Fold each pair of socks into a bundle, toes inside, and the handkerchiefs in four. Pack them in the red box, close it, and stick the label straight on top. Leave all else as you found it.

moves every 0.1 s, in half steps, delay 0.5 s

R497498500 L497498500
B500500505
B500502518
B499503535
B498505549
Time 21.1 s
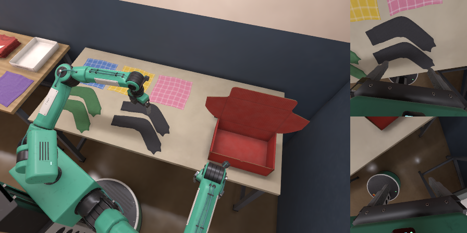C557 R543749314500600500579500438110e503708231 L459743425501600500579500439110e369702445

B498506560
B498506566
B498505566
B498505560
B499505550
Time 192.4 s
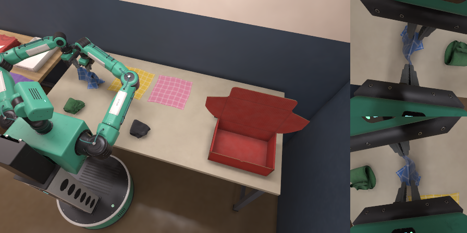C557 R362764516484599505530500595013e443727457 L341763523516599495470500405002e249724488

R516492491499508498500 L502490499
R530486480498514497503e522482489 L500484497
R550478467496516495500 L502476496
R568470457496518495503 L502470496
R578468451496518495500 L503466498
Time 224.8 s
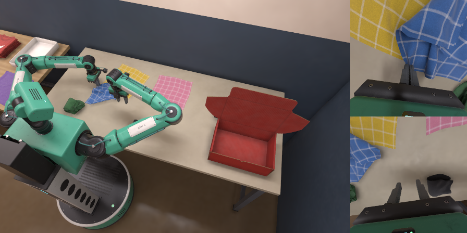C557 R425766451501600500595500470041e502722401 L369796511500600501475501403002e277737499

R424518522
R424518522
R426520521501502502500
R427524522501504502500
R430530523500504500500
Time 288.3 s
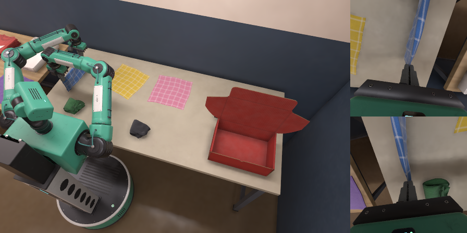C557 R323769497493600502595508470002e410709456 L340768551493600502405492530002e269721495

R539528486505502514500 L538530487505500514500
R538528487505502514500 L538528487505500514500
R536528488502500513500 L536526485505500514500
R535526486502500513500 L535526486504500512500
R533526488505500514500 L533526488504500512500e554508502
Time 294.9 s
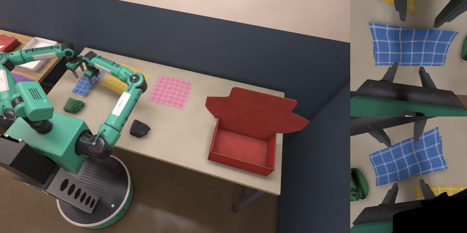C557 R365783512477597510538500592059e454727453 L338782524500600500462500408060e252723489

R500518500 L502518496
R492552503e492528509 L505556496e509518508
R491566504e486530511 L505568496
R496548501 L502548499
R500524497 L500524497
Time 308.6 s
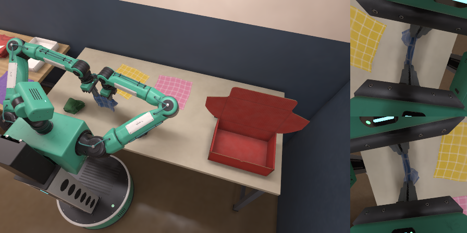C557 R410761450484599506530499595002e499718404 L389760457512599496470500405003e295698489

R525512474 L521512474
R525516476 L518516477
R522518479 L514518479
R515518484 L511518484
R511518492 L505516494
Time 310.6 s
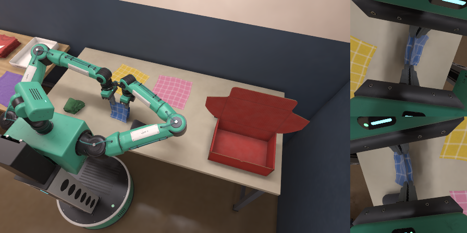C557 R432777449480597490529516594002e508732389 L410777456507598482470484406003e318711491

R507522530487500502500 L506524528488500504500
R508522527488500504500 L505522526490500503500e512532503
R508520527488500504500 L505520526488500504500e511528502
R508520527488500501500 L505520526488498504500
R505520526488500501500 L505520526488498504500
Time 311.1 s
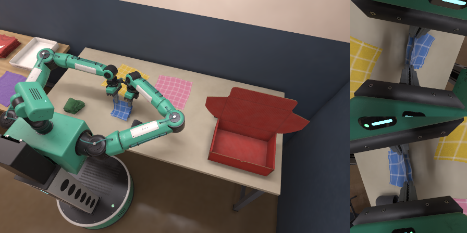C557 R434784457476595478528528592002e506736397 L413783464503595469471471409003e320721494

R505520524488500504500 L504520525488500504500
R506518521490500503500e486506528 L504518522490500503500
R502510513 L503510510494500502500
hold
R499496498500500500500 L497498500
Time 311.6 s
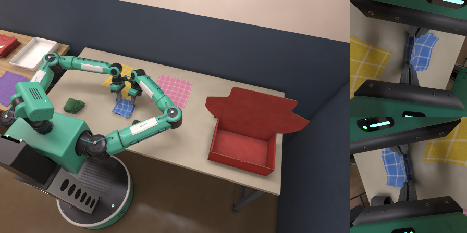C557 R437790464473591467527540588002e503739405 L415789471499591459473460413003e323730495

hold
L497500500
R499500498500500500506 L496500498500500500510
R499498498 L497498500500500500506
R497494500500500500512 L499496498
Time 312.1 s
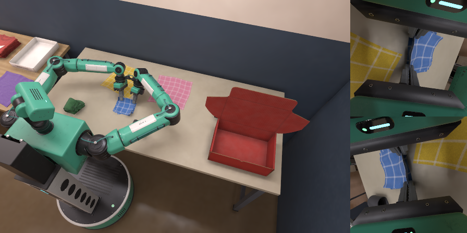C557 R438794469471587461526547584002e501740410 L416793476497588452474453416003e326736495

L499494498500500500507
R497494500500500500507 L497492500500500500515
R498494501 L498492501
R498494501 L498494501
R502494513 L502494513
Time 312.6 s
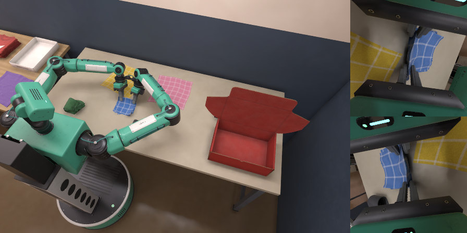C557 R438794469471587461526547584007e501740410 L416793476497588452474453416008e326736495

R507492530 L507494530e518496494
R510492540 L512494539
R510492540502500499505 L512492539502500499504
R508490527508500497500 L506488528508500497500
R504482512517500492510 L501482514517500492505
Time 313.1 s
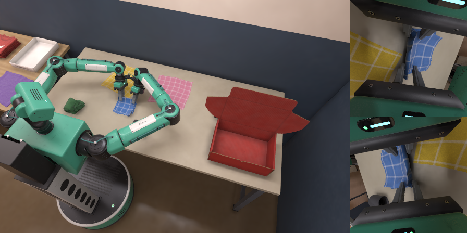C557 R438793469471587461526547584021e500740410 L417792476497588452474453416023e326735495

R503472500524500492500 L497472502524500492500
R500462497524500492504 L493464500524500492504
R501454494524500492500 L492454496524500492500
R500448490522500493500 L491448494522500493500e481448494
R500460490516500495500 L492460493516500495500e488460494
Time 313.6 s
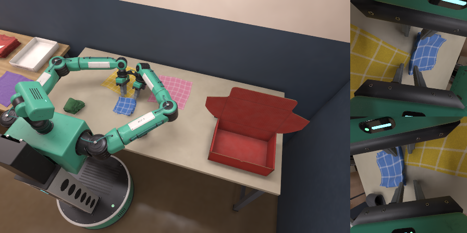C557 R441792478471588462526545585026e498739415 L419791485498588453474454415027e329734494

R501482494 L494482495e495482496
hold
hold
R496498498
hold
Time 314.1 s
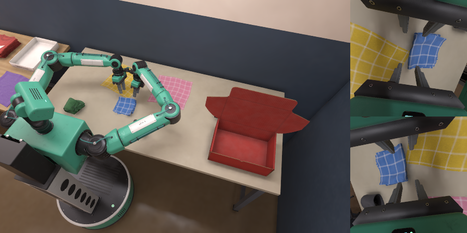C557 R442781478478596482529524593035e501734407 L418780485504596474471476407036e323722493

hold
R493496498 L496498498
hold
hold
hold
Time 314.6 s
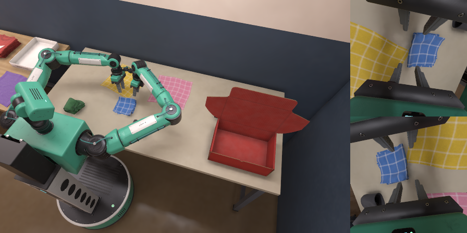C557 R443779477479597485529521593035e502733406 L418778485505597476471479407036e322719493

R500500520504504495500e490492517 L482498533506504501500
R502502543506506491503e483488530 L468500567510506500503
R501502554506506491500e479492538 L460502583510508500500
R501502554506506491500e477496540 L460504580511508502500
R504502552507506490500e478494537 L463502578511508502500
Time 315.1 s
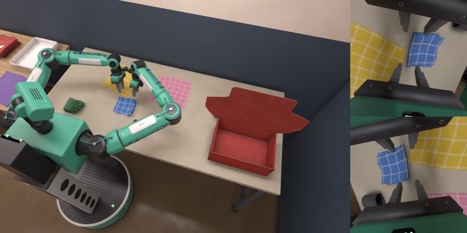C557 R442779477479597485529521593035e502733406 L418778485505597476471479407036e322719493

R503502550507506490503 L465502576511508502503
R504500552507506490500 L463502580511506502500
R502502553507506490500 L463502580511506502500
R501502552507506490500 L464502579511508502500e491504502
R503502550507508490500 L463502578511508502500
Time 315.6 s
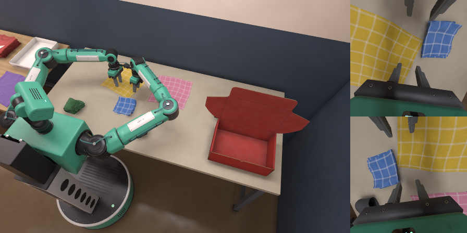C557 R443780488484598490534515593038e498731413 L410779501503599483466485407039e317719495

R503500550507508490500 L462500579511508502500
R503502548506506491503e469490536 L465502574511506502503
R500500530505502494500e480494523 L478502544507504500500
L492500513
L499496498
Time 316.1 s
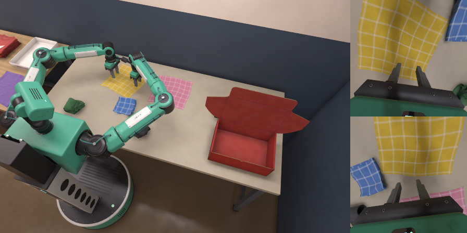C557 R444781502493600496540506591041e492730422 L401780523501600493460494409042e313721496

R500498497500500500500
hold
hold
hold
hold
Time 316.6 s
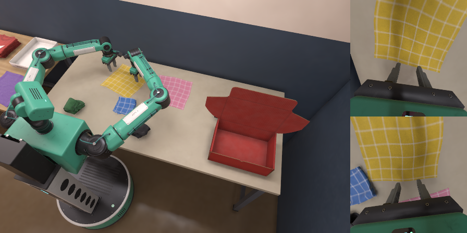C557 R445781512500600500544500590044e487728428 L394781538500600499455499411045e310722497

hold
hold
R500498500 L499500498
hold
L499498498
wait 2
R489528486500506500500 L493528498500504500500
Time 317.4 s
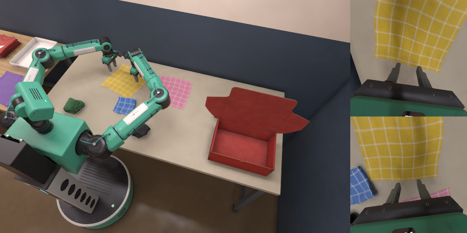C557 R445782512500600500544500590044e487728428 L394781538500600500455500411045e311722497

R482556473500512500500 L489556496502510499500e493526508
R484560475500514500500 L489560496502512499500
R487546482500514500500 L490546497502510499500
R492532489 L493534498500506500500
R496526495 L498524497
R499518498 L499516498
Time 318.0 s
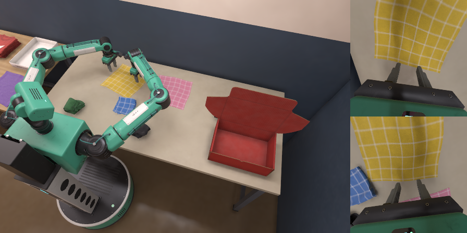C557 R445784511500600500546500589044e487729428 L394783537500600500454500411045e310723497

R499510498 L499510498
L499510498
hold
hold
R499510498
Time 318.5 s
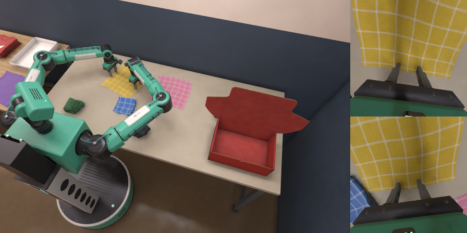C557 R442796507500600500553500585044e489735426 L393795537500600500448500415045e308729498

R499510498497500500496e495500506 L499510498500500500496
R498510497e495498506 L498510497
R496510495498500501494 L495510494498500501494
R494510492 L494510492
R494510492498500501495 L494510492500500500495
R494510492 L494510492
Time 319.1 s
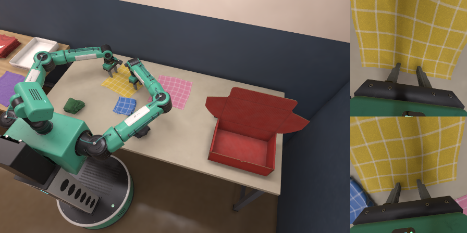C557 R442797507500600501553499585044e489735427 L393796537500600501448501415045e309729498

R494510492498500501494 L492510493498500501494
R496510491 L492510493
R496510491498500501495 L494510492499500498495
R494510492 L494510492
R494510492498500501494 L494510492498500501495
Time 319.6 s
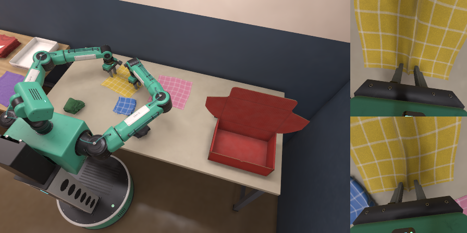C557 R442797506500600501554499584030e489734426 L392796536500600501448501415030e308729499

R494510492 L494510492
R496512491498500501495 L494510492498500501495
R496512491 L494510492
R496512491497500500495 L494510492500500500495
R494512492 L494510492
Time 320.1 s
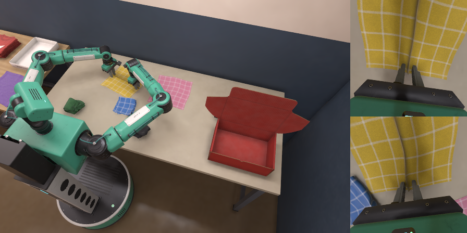C557 R441797505500600501554499584013e490734426 L391796535501600501448501415014e306729499

R494512492 L494510492
hold
hold
hold
hold
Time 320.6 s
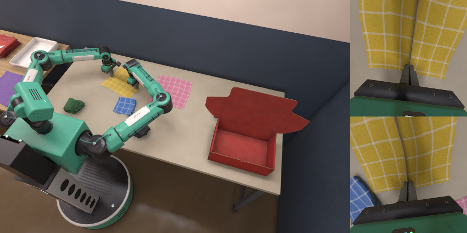C557 R440797504500600501554499584002e490734425 L390796533500600502448501415002e305728499

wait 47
R499490496500498500500 L496490498e502496499
R499468496 L496468498e503486498
R499450496500498500500 L497450500497498500500e504476495
R498444494500498500500 L496444498
R499444498500498500500 L498446497
R499448498500498500500 L497448500
R499446498500498500500 L498448501
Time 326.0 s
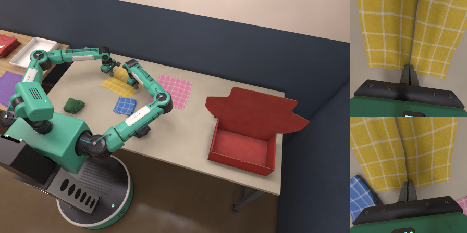C557 R439795503500600500553499585002e490734425 L390794533500600501448501415002e304727499

R499444498e493474500 L499446498
R499444498e490470503 L499442498
R499444498 L499444498
R499450498 L497452500e511476492
R496460498 L497460500
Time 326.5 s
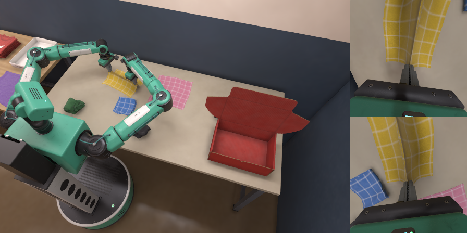C557 R439781503500600501552500586002e490728424 L390780533500600500448500414002e303721497

R484466495499506498500 L491466504501506502500
R467474490499514498500 L480474510500514500500
R450480487500518500500 L469480516500518500500
R442486486500518500500 L464486519500518500500
R444492485500518500500 L467492520500518500500
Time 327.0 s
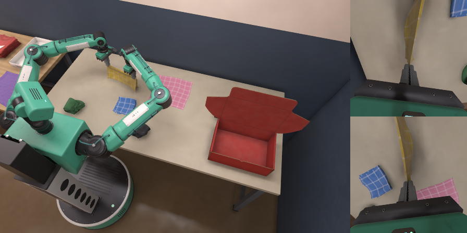C557 R439767503500600501552500586002e488722423 L390766533500600500448500414002e304714495

R448496487500518500500e480488517 L470498517500518500500
R449498488498518501500e479488518 L472500516500518500500
R449500488498518501500 L472498516500518500500
R449500488500518500500 L474498515500518500500
R449498488500516500500 L475498514502516499500
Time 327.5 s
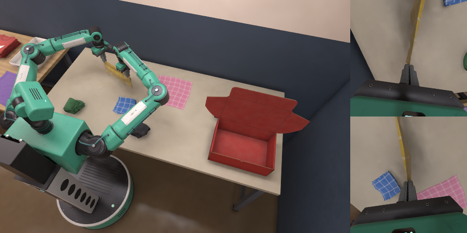C557 R429762500500600500563500578002e485718426 L384761536500600500437500422002e301712495

R449498488500516500500 L474498512502516499500
R447498490499518498500 L474498512501518502500e490502500
R447498490499518498500 L475498514501518502500e492500499
R447498490500518500500 L475498514500518500500
R447500490500518500500e470490520 L474500512500518500500
